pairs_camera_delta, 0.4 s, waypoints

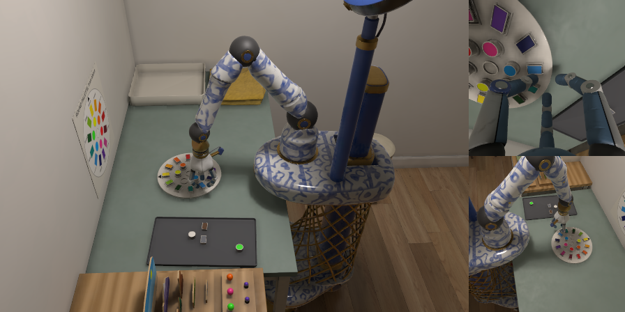R -123 102 1667, 0 74 67, 14 66 -74, 33, tips 0 -25 146, 21 12 146, -21 12 147. Base. Camera 1262, 0 -74 -67

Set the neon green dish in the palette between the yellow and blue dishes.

position x=+78 y=+97 z=-112 rotation rx=+0.0 ry=-0.2 rz=-0.5 grip=-1 thumb thumb_x=+0 thumb_y=+0 thumb_z=+0 index index_x=+0 index_y=+0 index_z=+0 middle middle_x=+0 middle_y=+0 middle_z=+0 | base forward=+0 left=+0 turn_left=+0.0
